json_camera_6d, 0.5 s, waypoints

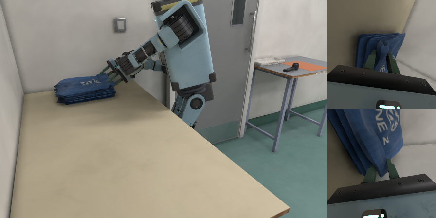R -429 -243 1717, -77 63 -12, -47 -68 -56, 30. L -337 -166 1555, -76 64 -9, -49 -67 -56, 30. Base. Camera 572, 0 -91 -41
{"right": {"position": [-0.429, -0.243, 1.717], "rotation": [0.436, 0.371, -0.820, -0.469, -0.684, -0.559], "gripper": 0.030}, "left": {"position": [-0.337, -0.166, 1.555], "rotation": [0.422, 0.383, -0.822, -0.488, -0.668, -0.562], "gripper": 0.030}, "base": [0.000, 0.000, 0.000]}

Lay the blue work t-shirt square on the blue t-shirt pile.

{"right": {"position": [-0.420, -0.246, 1.719], "rotation": [0.440, 0.373, -0.817, -0.479, -0.672, -0.564], "gripper": 0.030}, "left": {"position": [-0.330, -0.166, 1.558], "rotation": [0.389, 0.406, -0.827, -0.497, -0.664, -0.559], "gripper": 0.030}, "base": [0.000, 0.000, 0.000]}
